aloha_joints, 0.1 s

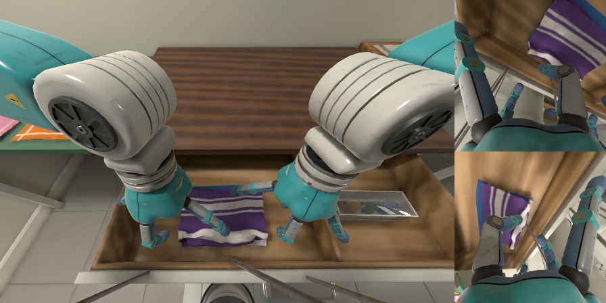R joints 61 34 -99 121 63 -66 -53, 204 -104 866, -20 7 -98, -89 40 22, 37, tips 0 -26 123, 93 0 111, 0 25 123, -96 0 108. L joints 56 28 -92 116 -114 80 86, 202 96 869, -23 5 -97, 94 -26 -23, 38, tips 0 26 123, 96 0 108, 0 -26 123, -96 0 108. Torso joints 576. Base. Head -1 56. Camera 148 -1 1158, 56 -1 -83, -1 -100 0
[0.983, 0.495, -1.613, 2.032, -1.994, 1.396, 1.508, 0.30, 0.000, 0.026, 0.123, 0.096, 0.000, 0.108, 0.000, -0.026, 0.123, -0.096, 0.000, 0.108, 1.063, 0.594, -1.736, 2.107, 1.094, -1.153, -0.923, 0.30, 0.000, -0.026, 0.123, 0.093, 0.000, 0.111, 0.000, 0.025, 0.123, -0.096, 0.000, 0.108, 0.576, 0.000, 0.000, 0.000, -0.011, 0.974]

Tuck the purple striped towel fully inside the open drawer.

[0.955, 0.480, -1.636, 1.992, -2.027, 1.373, 1.493, 0.30, 0.000, 0.026, 0.123, 0.096, 0.000, 0.109, 0.000, -0.026, 0.123, -0.096, 0.000, 0.108, 1.066, 0.516, -1.760, 2.038, 1.105, -1.139, -1.023, 0.30, 0.000, -0.025, 0.123, 0.096, 0.000, 0.108, 0.000, 0.026, 0.123, -0.096, 0.000, 0.108, 0.576, 0.000, 0.000, 0.000, -0.012, 0.974]
